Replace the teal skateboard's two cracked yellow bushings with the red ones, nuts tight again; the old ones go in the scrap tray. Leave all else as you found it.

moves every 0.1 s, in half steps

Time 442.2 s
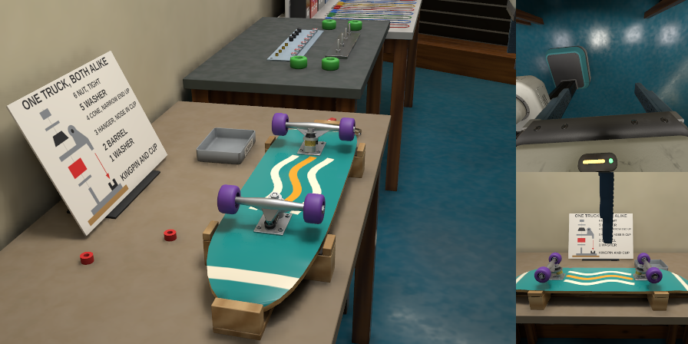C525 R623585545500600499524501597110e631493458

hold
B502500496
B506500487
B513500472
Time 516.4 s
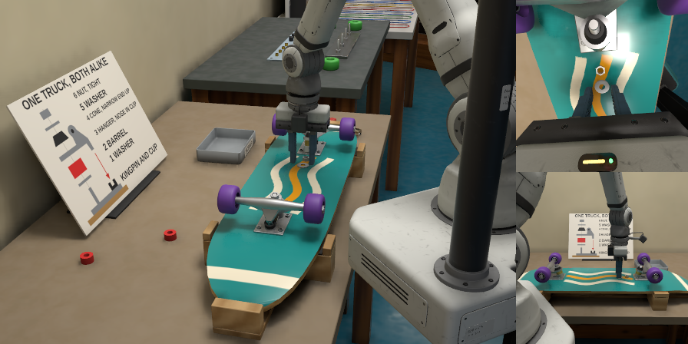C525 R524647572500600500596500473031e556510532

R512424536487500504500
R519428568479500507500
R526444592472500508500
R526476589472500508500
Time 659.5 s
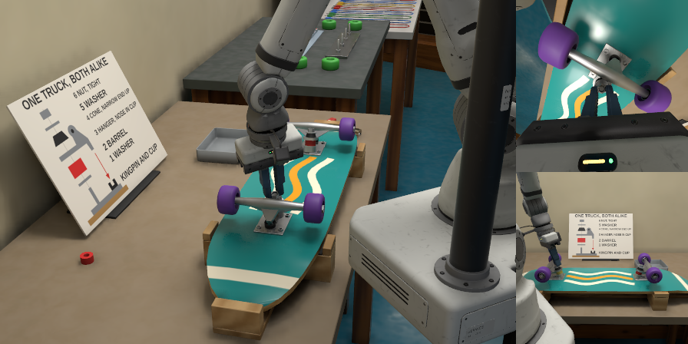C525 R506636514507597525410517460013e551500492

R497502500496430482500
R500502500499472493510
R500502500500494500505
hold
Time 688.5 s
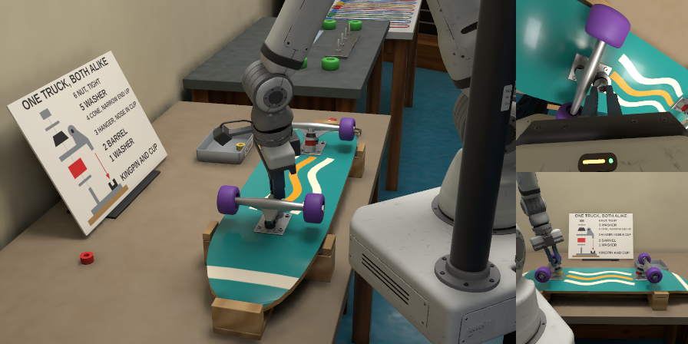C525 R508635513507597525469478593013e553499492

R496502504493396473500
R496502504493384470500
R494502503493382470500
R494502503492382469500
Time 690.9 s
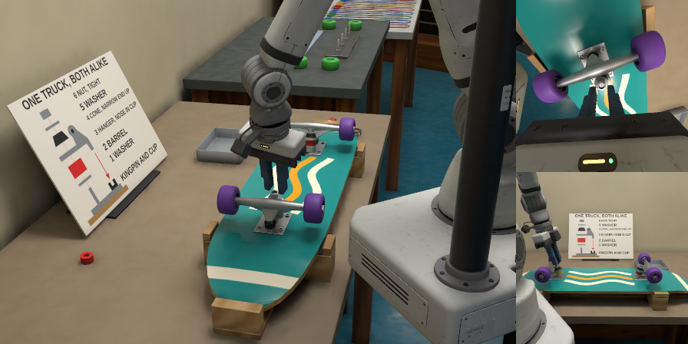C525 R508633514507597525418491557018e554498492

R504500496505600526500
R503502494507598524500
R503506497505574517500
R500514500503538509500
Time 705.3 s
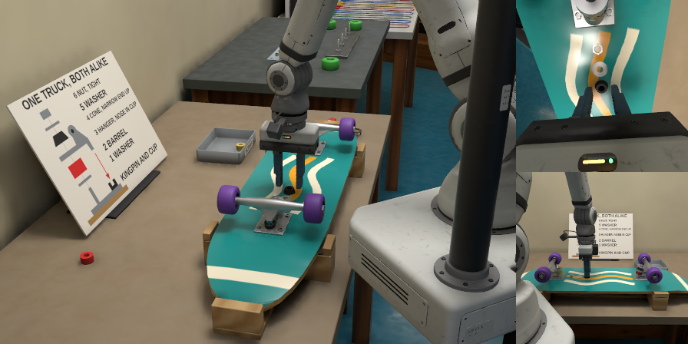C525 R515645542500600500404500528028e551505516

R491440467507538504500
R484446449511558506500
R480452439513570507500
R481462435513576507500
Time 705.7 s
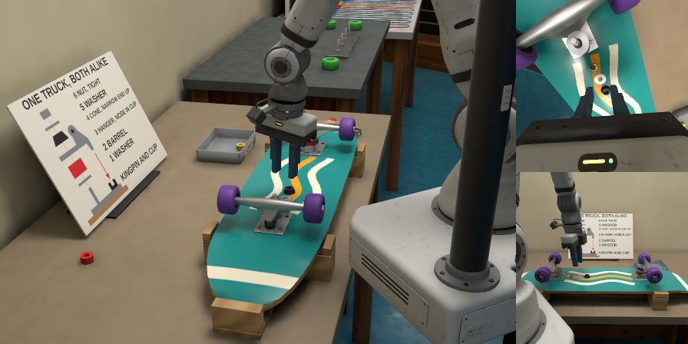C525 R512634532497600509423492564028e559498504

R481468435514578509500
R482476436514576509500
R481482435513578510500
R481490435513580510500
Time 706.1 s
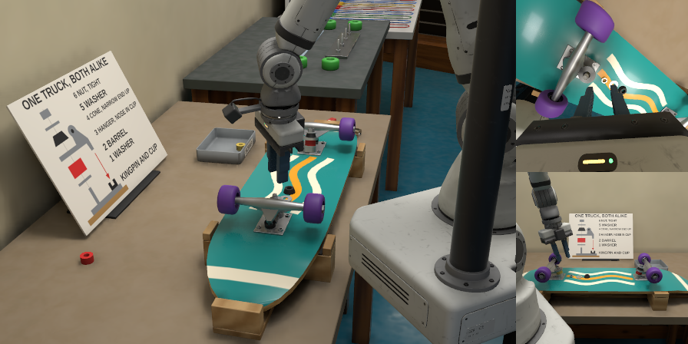C525 R508629519499598521467480592028e562496494

R481496435514580509500
R482506436513578507500
R485516442511574509500
R491520456510558507500
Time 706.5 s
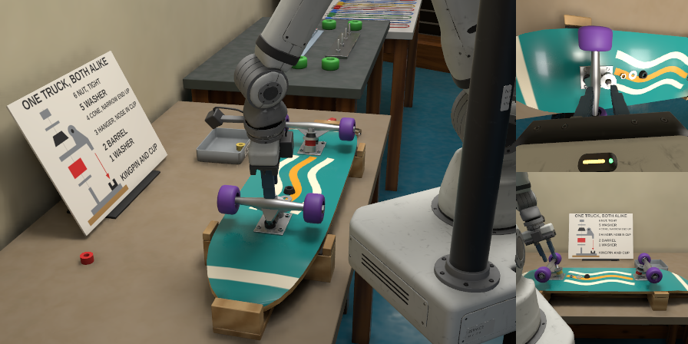C525 R505630508506596528513471595028e555498488

R496512476506530503500
hold
hold
hold
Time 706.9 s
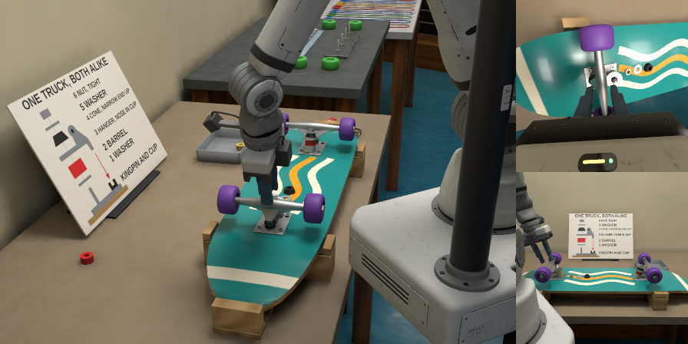C525 R504632505509595530526469591028e552499486

R501518507499498501500
R504536513497498503500
R503534511497498503500
R501516504
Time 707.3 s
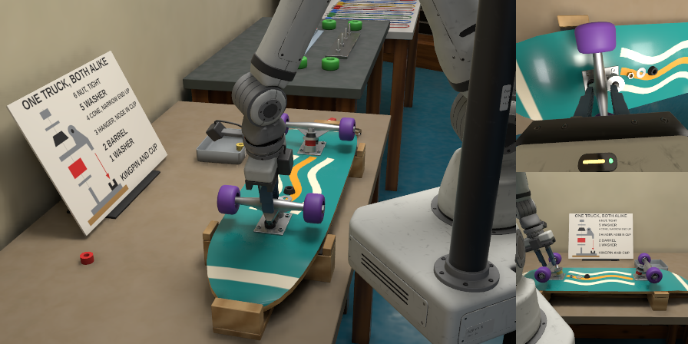C525 R505637507507596529525471592028e549501488

hold
hold
R499500501
R499500501500500500472
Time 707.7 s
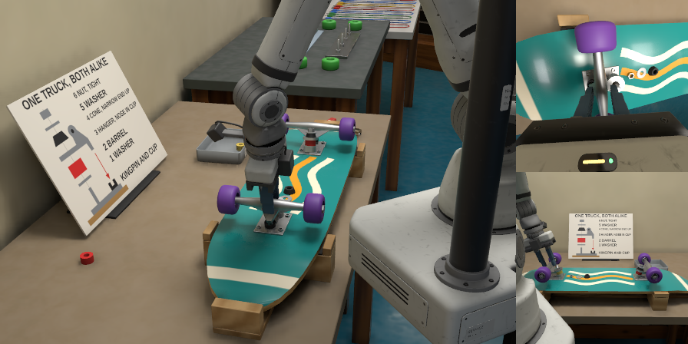C525 R505637507507596529525471592028e549501488

hold
hold
hold
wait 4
R500484497
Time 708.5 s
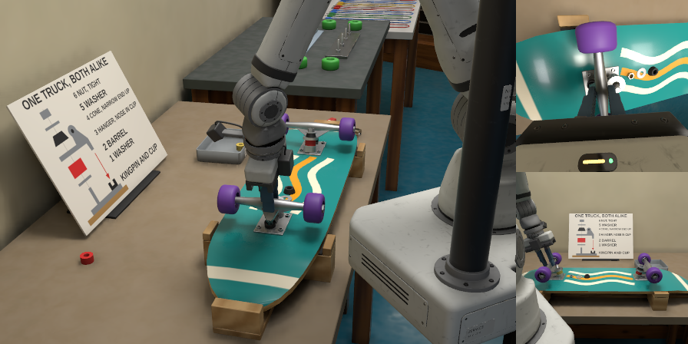C525 R505637507507596529525471592020e549501488

R499468493
R496452487
R497446491499500501500
R504444518493500501500
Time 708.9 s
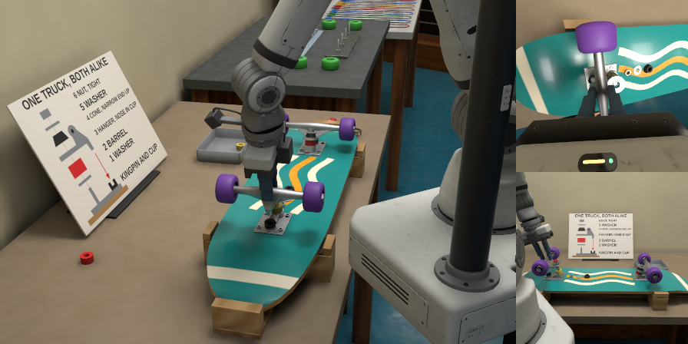C525 R504630505507596528525471592020e556498487

R515448555486500503500
R526466589480502505500
R531486609477502505500
R534502618477502505500
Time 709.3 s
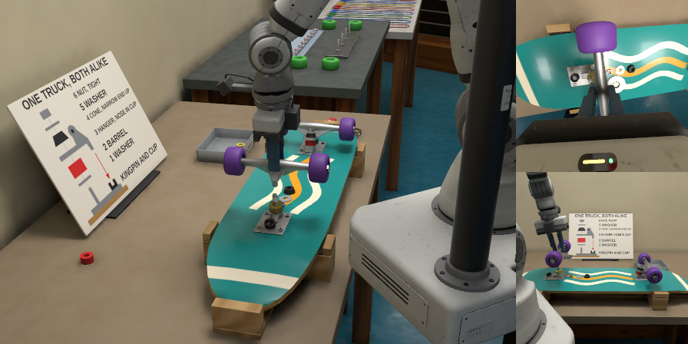C525 R508623517504598517527482595020e566495494

R532514619477500505500
R532530616477500505500
R532544611477500505500
R530554602479500507500
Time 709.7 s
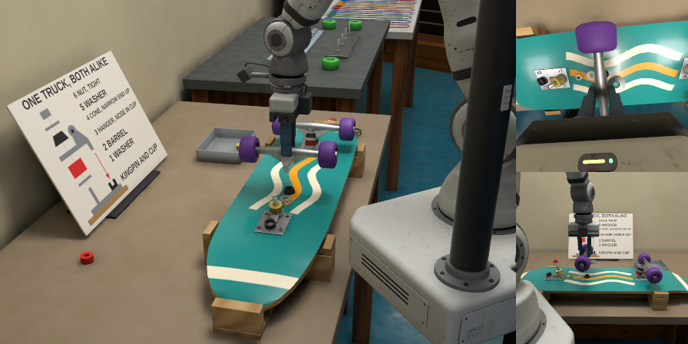C525 R515628543500600498527502596020e563498508

R526556587483500505500
R516538554490500504500
hold
hold
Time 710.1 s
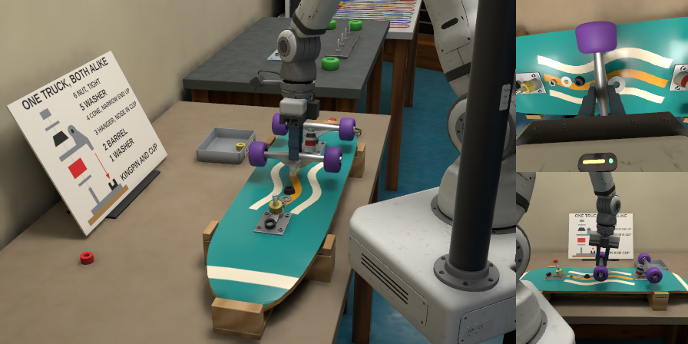C525 R519636555497599489527512595020e560503521

hold
hold
R500516500
R500530500
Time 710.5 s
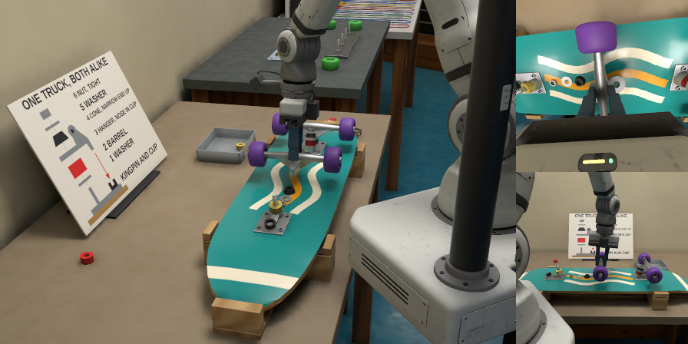C525 R519637555497599489527511596020e559503521

R500530500
R500516500
R501504499
hold
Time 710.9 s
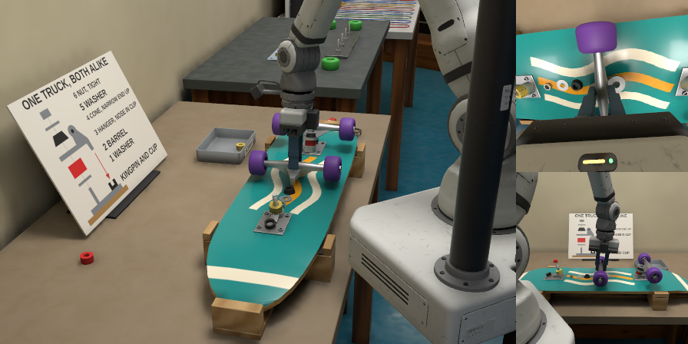C525 R519642555496599489527511596020e557505524

hold
R500502500500500500510
R500502500500500500507
hold
hold
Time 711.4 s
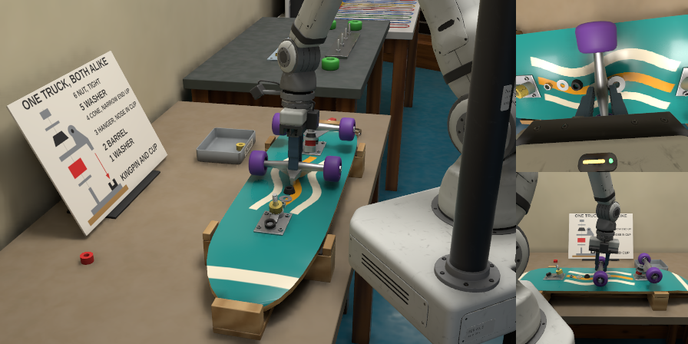C525 R519642555496599489527512595024e556506524

R500496500
R501476501
R500454497501500499507
R492442466509500497500
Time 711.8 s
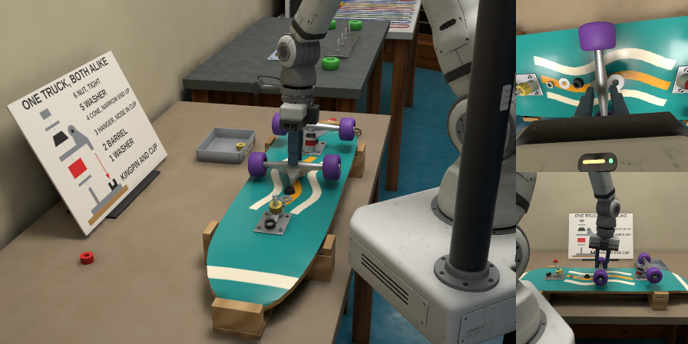C525 R519639555497599489527512596027e559504522

R481446429517500495500
R472458396524500493500
R466472382527500490500
R463490376528500492500
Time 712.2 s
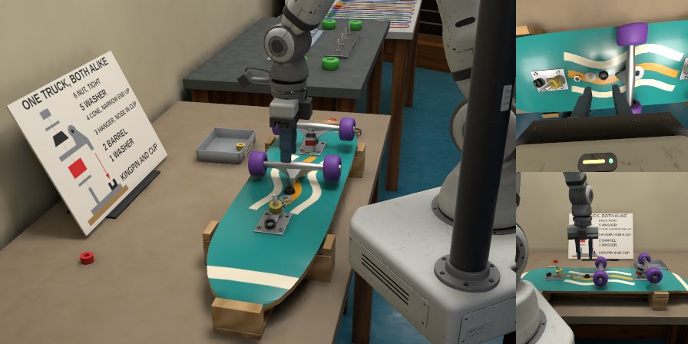C525 R514629537502600505527495596034e563497504

R463506376528502492500
R469526388524502493500
R477536408520500495500
R487530446511500497500
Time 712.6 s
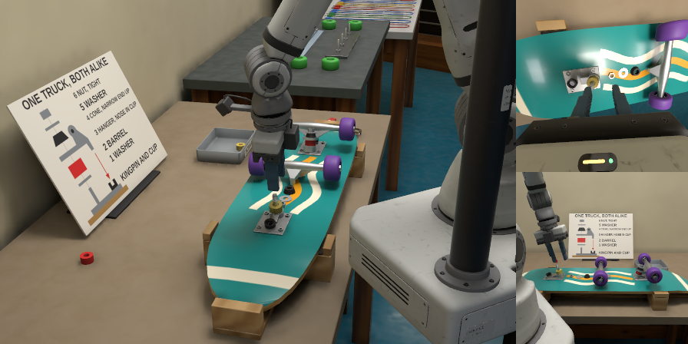C525 R508631517506597521527478594034e556498492

hold
R499502499
hold
hold
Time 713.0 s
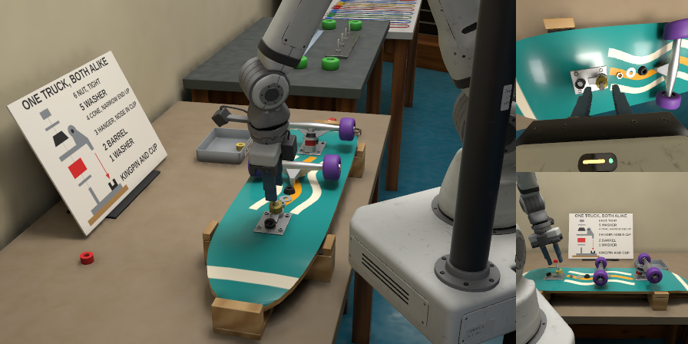C525 R506634512507597525527474593034e553499491

hold
R501500501
R503508503
R503528509
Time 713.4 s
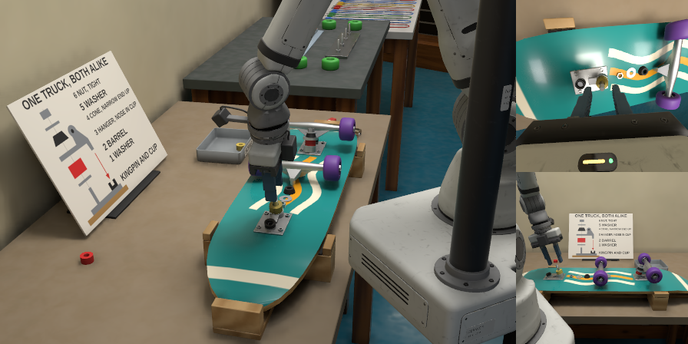C525 R507634512507597525527474593034e553499491

R503544511
R503548511
R503536509
R503520506
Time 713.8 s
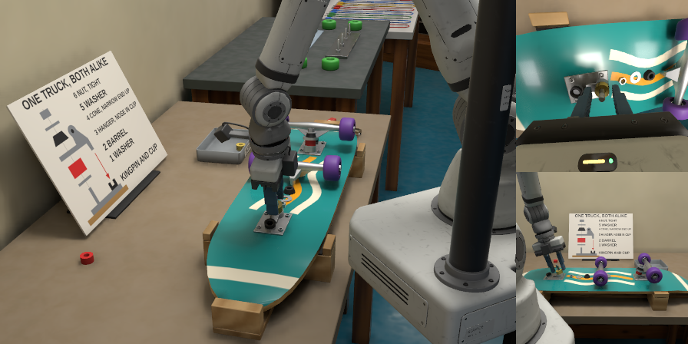C525 R507643515507597524527475593034e545503493

R500508503
R501504501
hold
hold
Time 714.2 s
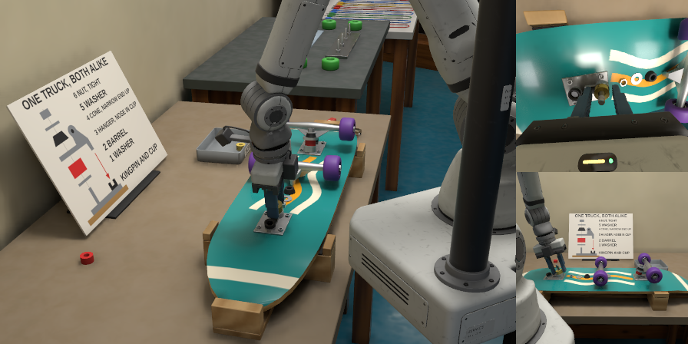C525 R507644515507597525527475593034e544503494

R500498500501500499483
hold
hold
hold
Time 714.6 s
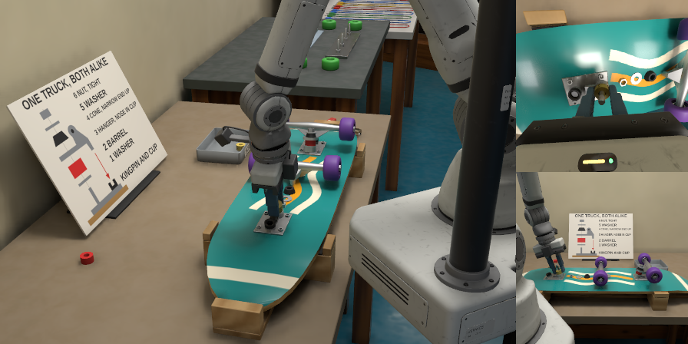C525 R507644515507597525527474593024e544504494

R500500500
hold
R499496499
R499482496500500500490
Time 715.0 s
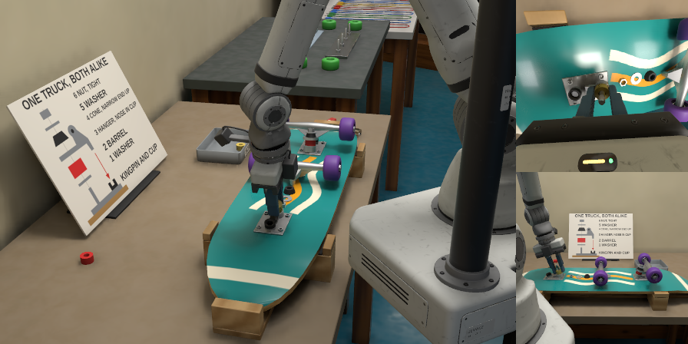C525 R507644515507597525527474593024e544503494

R499476493
R500482494
hold
hold
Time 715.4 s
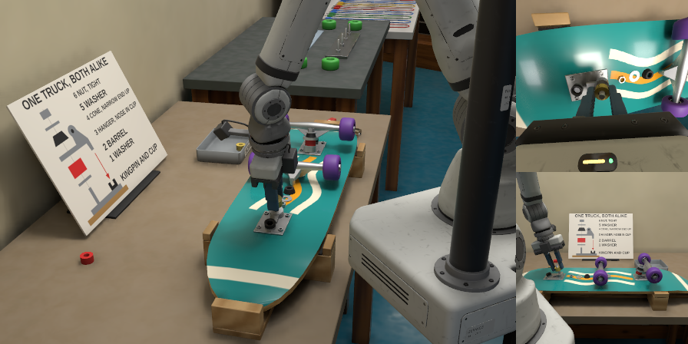C525 R507641514507597525527474593023e547502493

hold
hold
R499482496
R497464491
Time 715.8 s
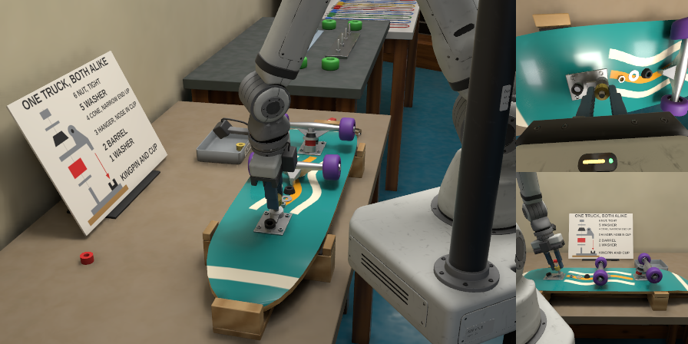C525 R507639514507597525527474593023e548501492

R496452487
R496452493
R493448524497500500500
R486446561496500501500
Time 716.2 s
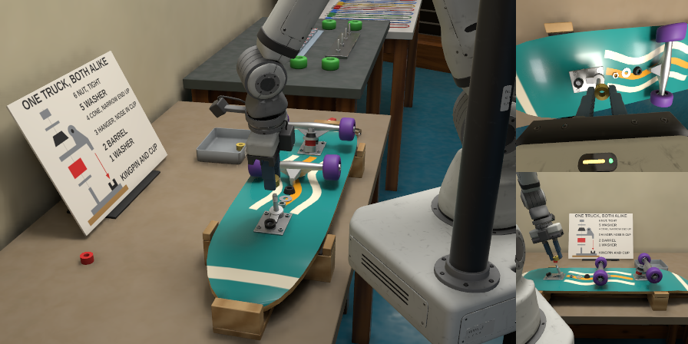C525 R506628515507597524527475593023e556498491

R480464600493500501500
R476486621491500503500
R474500631489500503500
R474500634490500504500
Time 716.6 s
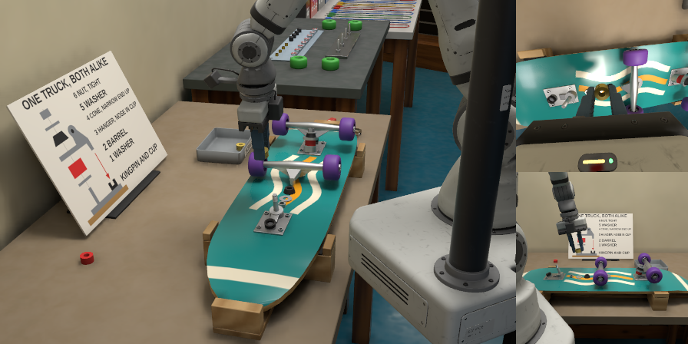C525 R501625539505599516527483595023e557499501

R476500633491500503500
R476500633491500503500
R474500634491500503500
R474500634490500504500
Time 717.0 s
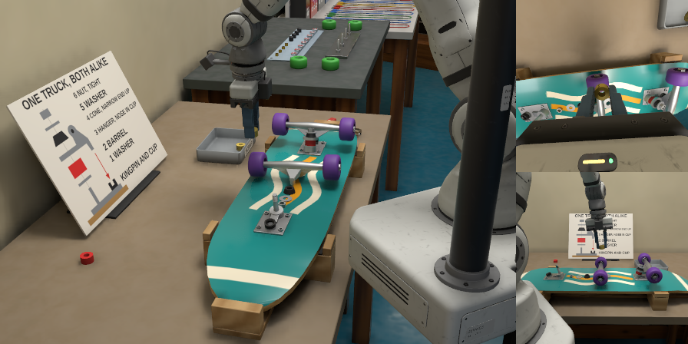C525 R496625563504599510528489595023e551505516

R476502633490500504500
R474504631490500504500
R476514630491500503500
R476530627494500503500
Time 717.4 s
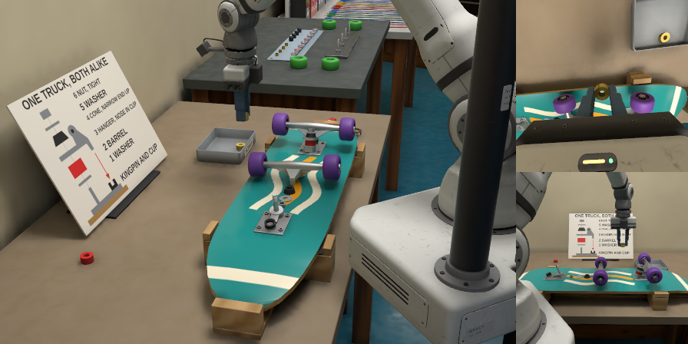C525 R491627593501600501528498596023e546516533

R479552621496500501500
R479568613499500501500
R480584603
R482592596501500501500
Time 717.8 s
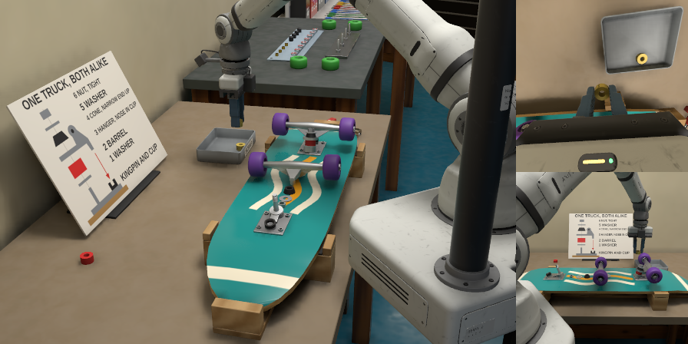C525 R487641615501600499528500596023e539535550

R483594589
R485584579
R491552548
R494520517
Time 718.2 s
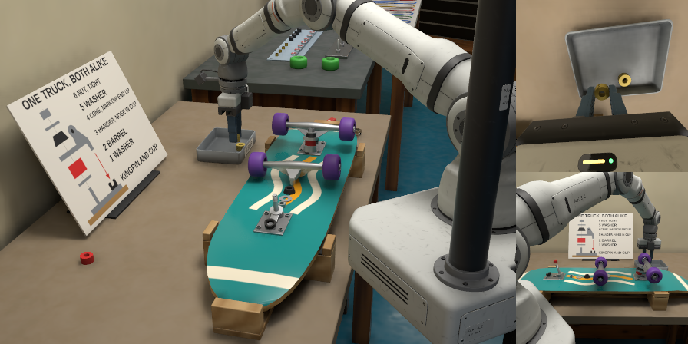C525 R485656629500600499528501596023e536557561

hold
hold
hold
R500520497
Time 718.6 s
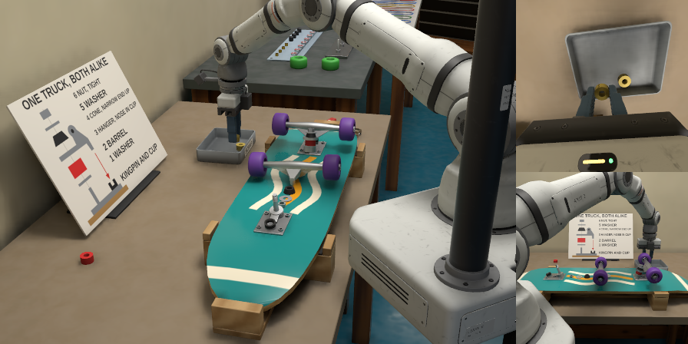C525 R484656628500600500528500596023e535557561

R499538496
R499546496
R499538499
R499526499
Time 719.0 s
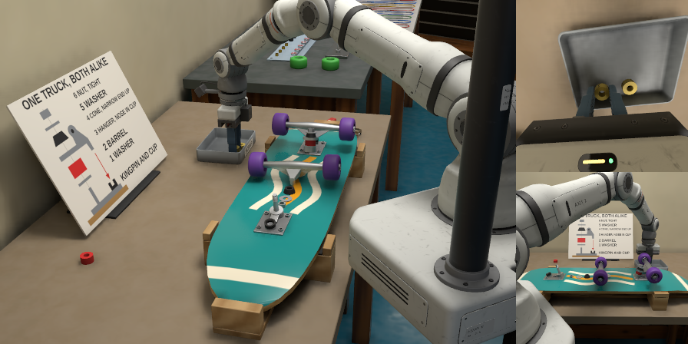C525 R484663628500600500528500596023e534561562

R499520499
hold
R501504499
hold
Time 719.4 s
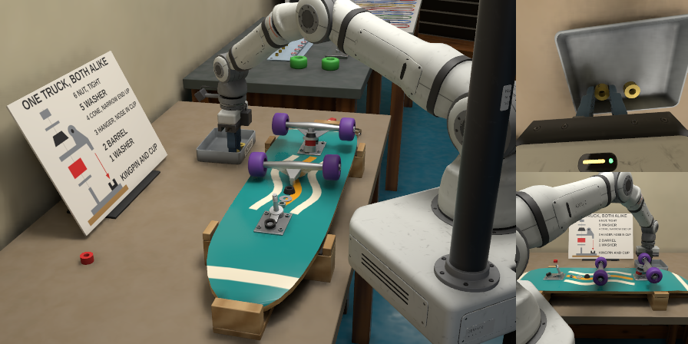C525 R484666628500600500528500596023e534563562

hold
hold
R500498500500500500510
hold
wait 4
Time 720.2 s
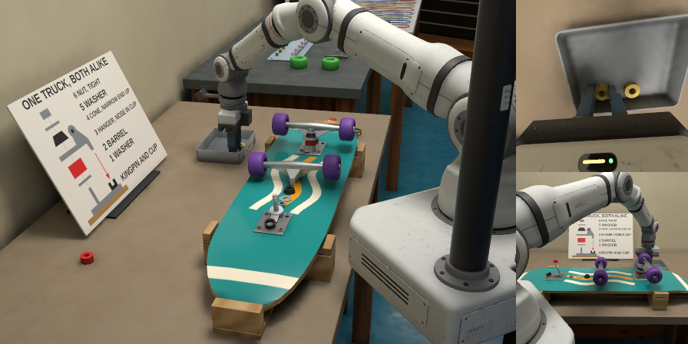C525 R484666628500600500528500596023e534563562

hold
hold
R500488500
R500470500
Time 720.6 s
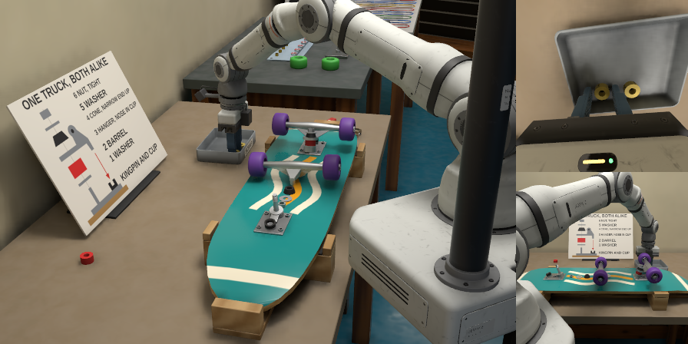C525 R484665628500600500528500596033e534563562

R500450500
R501438499
R499444484500502500507
R496466456500504500500
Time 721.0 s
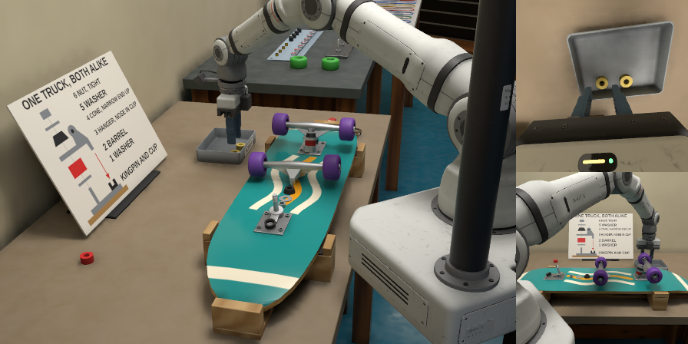C525 R484656628500600500528500596033e535555560

R491488419500508500500
R487498390500514500500
R486500371499516499500
R486500363497516500500
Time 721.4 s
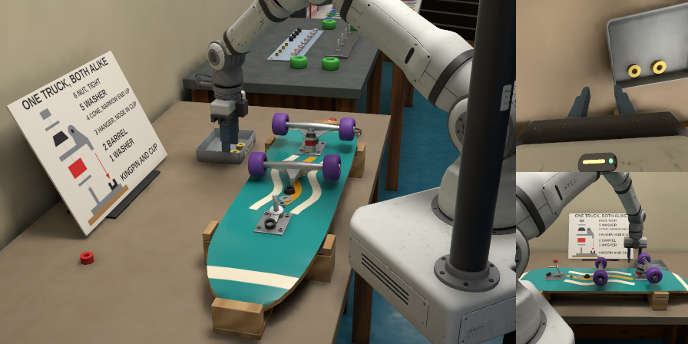C525 R482653610500600501535499594040e534541550

R482500364499516501500
R478502365500516500500
R469502368499516499500
R458502371497516500500
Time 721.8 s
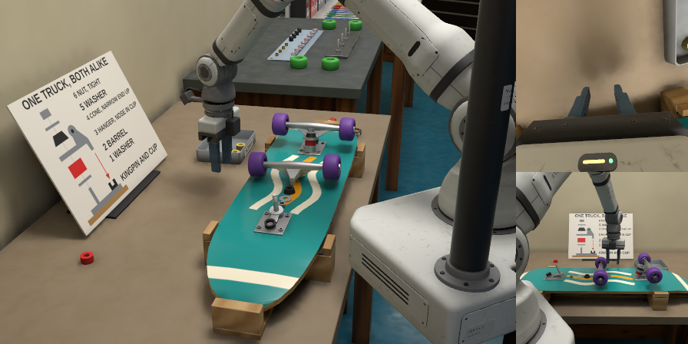C525 R478653583500600501545499589040e530531536

R446500376499516501500
R437500380500514500500
R427500387499514499500
R418502393497514500500
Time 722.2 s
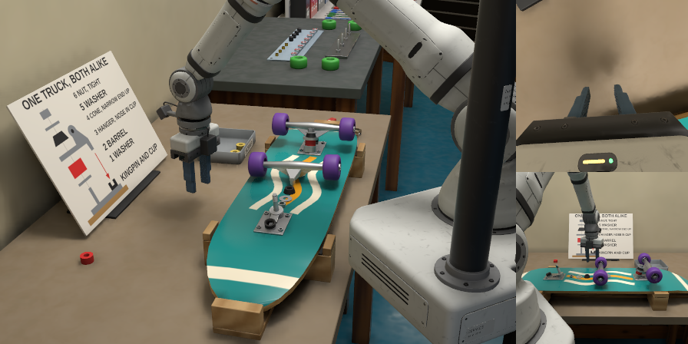C525 R465654555500600501556499583040e523529523

R408502400499514501500
R402500405499512501500
R398500410499512501500
R398500412499512501500
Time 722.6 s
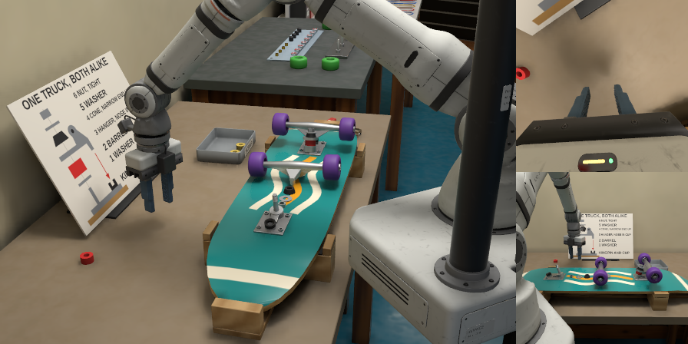C525 R445654536500600500563500578040e514536513

R397502411500512500500
R397500411500512500500
R399504414499512501500
R406512421499510501500
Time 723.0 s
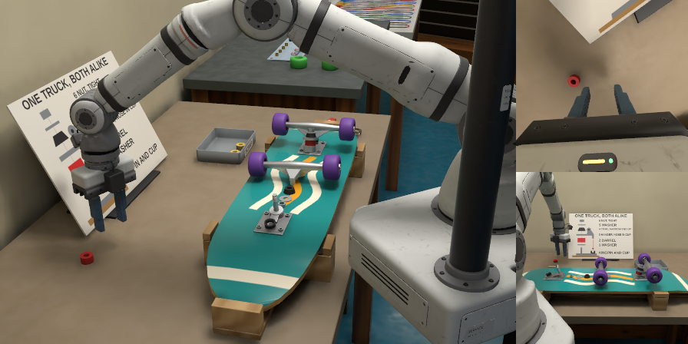C525 R427654520501600501569499573040e504548503

R430514440499508501500
R464510468
hold
hold
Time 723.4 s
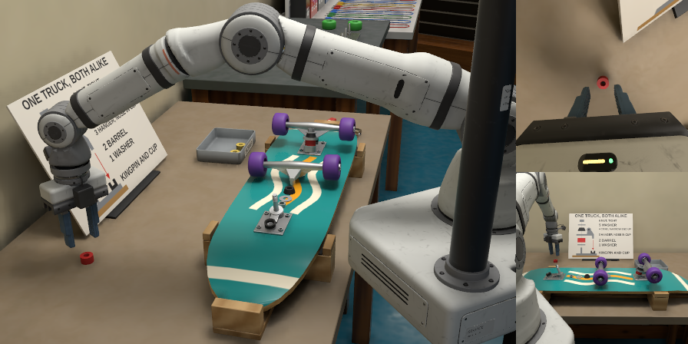C525 R415656510500600500572500569040e499558498

hold
R501524501500500500493
R504546501
R504554501
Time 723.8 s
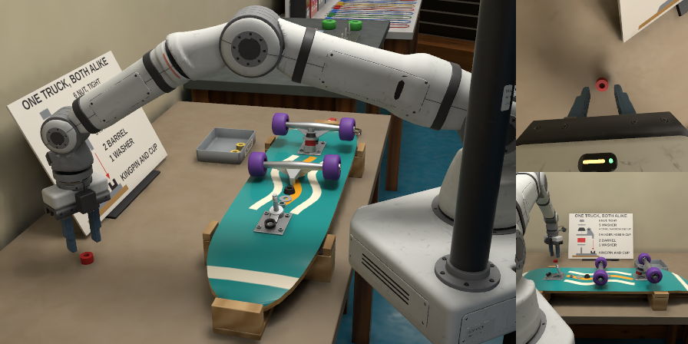C525 R416659510500600500572500569040e498560499

R500540500
R501524499
R501512499
R500504500
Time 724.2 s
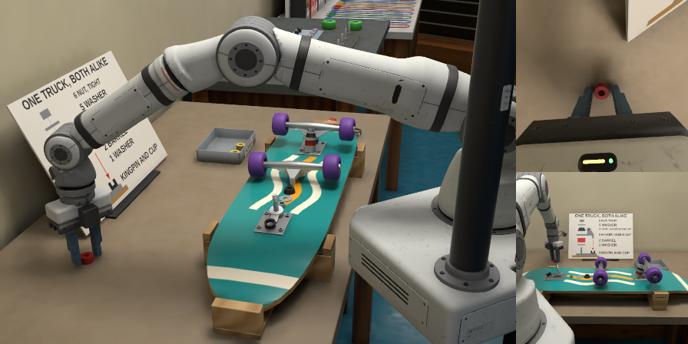C525 R416667510500600500572500569033e497564499

hold
R500500500500500500484
hold
hold
hold
